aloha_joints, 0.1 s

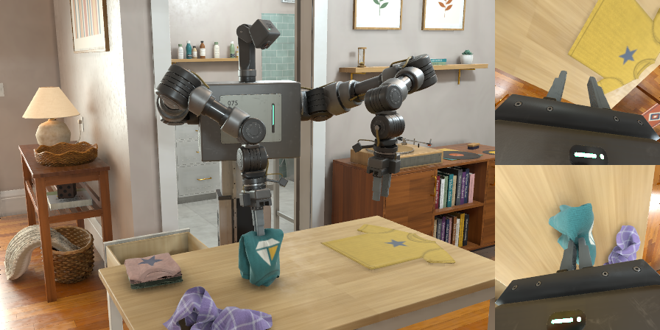R joints 107 2 -123 103 -53 -3 -95, 517 -37 954, 22 6 -97, 94 24 22, 7. L joints 117 43 -123 108 -72 19 10, 483 335 1034, -9 -3 -100, -63 78 3, 41. Torso joints 781. Base. Camera 1910 -262 1445, -97 13 -21, 14 99 -1
[2.033, 0.757, -2.138, 1.890, -1.262, 0.329, 0.182, 0.37, 1.867, 0.038, -2.152, 1.804, -0.932, -0.059, -1.660, 0.06, 0.781, 0.000, 0.000, 0.000]

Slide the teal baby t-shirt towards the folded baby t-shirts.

[2.034, 0.757, -2.138, 1.891, -1.263, 0.328, 0.183, 0.37, 1.842, 0.041, -2.167, 1.889, -0.927, -0.182, -1.604, 0.06, 0.781, 0.000, 0.000, 0.000]
